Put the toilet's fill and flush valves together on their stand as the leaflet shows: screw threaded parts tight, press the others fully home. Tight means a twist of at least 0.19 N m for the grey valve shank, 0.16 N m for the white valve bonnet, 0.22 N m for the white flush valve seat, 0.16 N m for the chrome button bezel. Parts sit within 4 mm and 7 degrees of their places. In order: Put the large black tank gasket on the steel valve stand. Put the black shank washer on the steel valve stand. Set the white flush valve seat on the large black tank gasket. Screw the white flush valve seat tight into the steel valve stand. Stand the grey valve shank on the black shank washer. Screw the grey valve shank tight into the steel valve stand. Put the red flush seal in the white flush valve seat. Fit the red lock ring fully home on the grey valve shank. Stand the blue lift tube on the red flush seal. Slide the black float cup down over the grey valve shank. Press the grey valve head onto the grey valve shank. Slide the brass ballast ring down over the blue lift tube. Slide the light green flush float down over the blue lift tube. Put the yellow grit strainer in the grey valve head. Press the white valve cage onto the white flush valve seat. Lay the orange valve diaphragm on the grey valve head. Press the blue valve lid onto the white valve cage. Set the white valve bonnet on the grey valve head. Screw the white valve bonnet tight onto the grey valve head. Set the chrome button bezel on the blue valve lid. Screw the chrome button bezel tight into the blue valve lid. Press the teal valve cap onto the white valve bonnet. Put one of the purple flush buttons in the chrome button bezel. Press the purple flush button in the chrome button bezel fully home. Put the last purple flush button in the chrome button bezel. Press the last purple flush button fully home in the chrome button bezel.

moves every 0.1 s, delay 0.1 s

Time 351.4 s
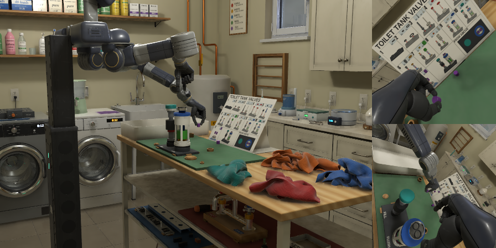C508 R497529741500600501535500594046t515505624i515589626m506543574r490540566l479539560e497483638 L517579807500600500404500471005t515466624i516439625m506455563r490458556l478458551e426492827

R524498453e473518461 L485466462e503477495
R524501452500498500500e473519466 L485468460e504478493
R520506458 L485469459
R515511469 L484471459
R509511482499499500500 L484472459
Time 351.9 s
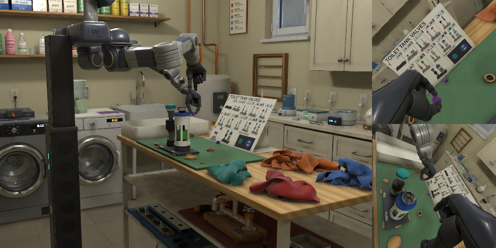C508 R509529716500600501532499595046t515505624i515589626m506543574r490540566l479539560e482493617 L510561787501600500404500471005t515466624i516439625m506455563r490458556l478458551e427479825

R503506493 L484474459e510481485
L483475458
L483476457
R498499500 L482479455e516495482
L482482454e519503481
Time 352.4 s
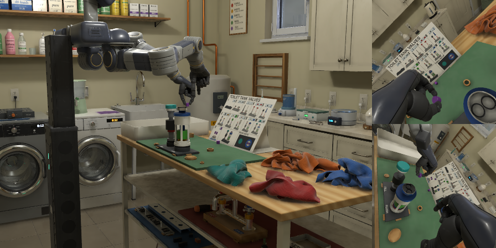C508 R512532711499600500531500595046t515505624i515589626m506543574r490540566l479539560e479497615 L502547764500600500404500471005t515466624i516439625m506455563r490458556l478458551e432470817

L485492461
L489506473
L493511486
L496506495
L498501500
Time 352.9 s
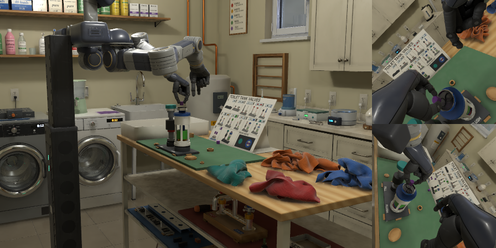C508 R512532711500600500531500595046t515505624i515589626m506543574r490540566l479539560e479497615 L495545746500600500404500471005t515466624i516439625m506455563r490458556l478458551e440472809

hold
hold
hold
hold
R499499501 L499500502
R498499502
